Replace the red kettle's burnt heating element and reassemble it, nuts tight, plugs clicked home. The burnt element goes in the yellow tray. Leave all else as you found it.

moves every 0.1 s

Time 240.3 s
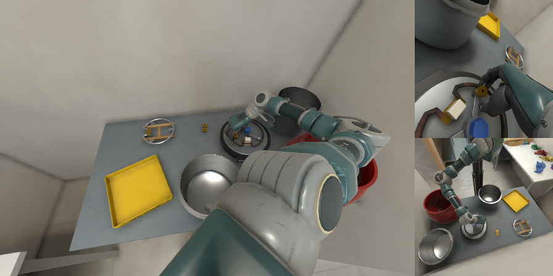C557 R537660355500600500401500488032t504525623i524572625m506571625r490541565l478539559e597585294 E452556

R502501492500558500500t515498502e507534437
R500501495501556500500e491550437
R499501499500555500500t499500500i499499500e482548446
R499502500500555500500e474546455
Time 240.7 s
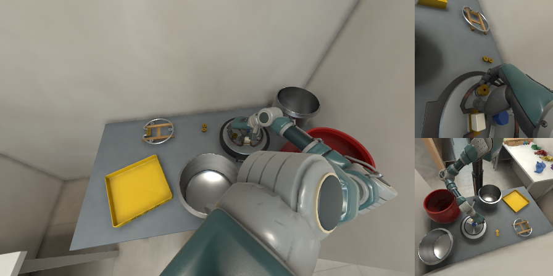C557 R538660354500600500422500562034t518523625i524572625m506572625r490540566l478539560e596601270 E452556

R498502500500555499500i499499500
R498501499500557499500t499505500m500496500e446557467
R497499500501559499500i500501500
R497499499501550499500t499505500i500501500m500496500
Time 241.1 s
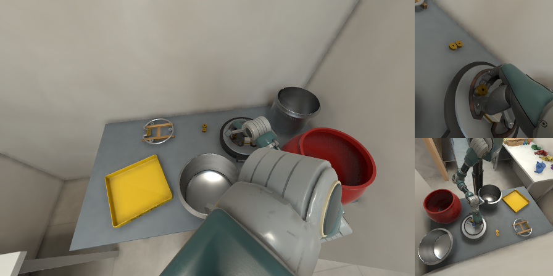C557 R538660354500600500490500600029t516526625i523571625m506569625r490540566l478539560e576623256 E452556

R497500499500527499500t499505500m500496500
R499501499499504499500t501500500i500499500m501500500
R501501499499488499500t501504499i500496500m500497499r500500499l501500499
R501502499500473500500t502511497i499493499m500494498r500500497l501500497
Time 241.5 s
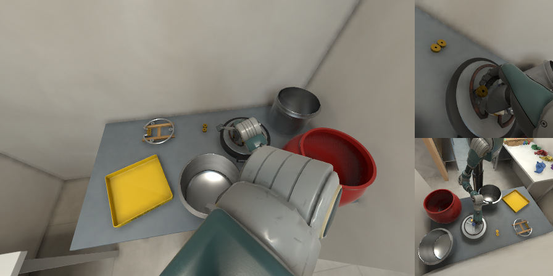C557 R538660354500600500507500600025t515530624i524571625m507567625r490540566l479539559e570627256 E452556

R500501500500456500500t502519494i499490498m499490497
R500500500500446500500t501519494i499491498m499491497r500500497l501500497
R500499500500444500500i499490497r500500497
R499498500500445501500i499489497m500492497r500500497l500500498e541445543
